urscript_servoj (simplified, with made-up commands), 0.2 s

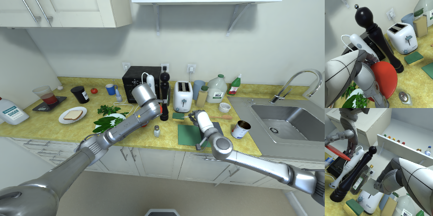R joints 22 58 -58 121 -55 -46 107, 587 -167 197, 78 25 -57, 54 17 82, 0, tips 18 44 134, 19 54 135, 7 48 68, -11 46 60. L joints 45 20 -41 118 13 -106 59, 629 52 216, 10 -3 -99, -99 0 -10, 104, tips 8 18 129, 25 -117 132, 6 -119 132, -11 -117 130. Torso joints 859. Base. Head 0 41. Camera 139 -2 656, 75 0 -66, 0 -100 0
right: servoj([0.3846, 1.0171, -1.0075, 2.1117, -0.9630, -0.8004, 1.8589])
right: rq_move(255)
right: set_thumb([0.018, 0.044, 0.134])
right: set_index([0.019, 0.054, 0.135])
right: set_middle([0.007, 0.048, 0.068])
right: set_ring([-0.011, 0.046, 0.060])
left: servoj([0.7800, 0.3514, -0.7183, 2.0562, 0.2258, -1.8528, 1.0289])
left: rq_move(0)
left: set_thumb([0.008, 0.018, 0.129])
left: set_index([0.025, -0.117, 0.132])
left: set_middle([0.006, -0.119, 0.132])
left: set_ring([-0.011, -0.117, 0.130])
set_torso([0.859])
set_base([0.000, 0.000, 0.0000])
set_head([0.0014, 0.7207])

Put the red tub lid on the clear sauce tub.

right: servoj([0.3849, 1.0167, -1.0084, 2.1130, -0.9619, -0.8022, 1.8563])
right: set_thumb([0.018, 0.068, 0.123])
right: set_index([0.023, 0.026, 0.120])
right: set_ring([-0.011, 0.045, 0.061])
left: servoj([0.7793, 0.3518, -0.7176, 2.0578, 0.2262, -1.8529, 1.0288])
left: set_thumb([0.007, 0.015, 0.129])
left: set_index([0.024, -0.117, 0.132])
left: set_ring([-0.011, -0.115, 0.130])
set_base([0.020, 0.052, 0.0245])
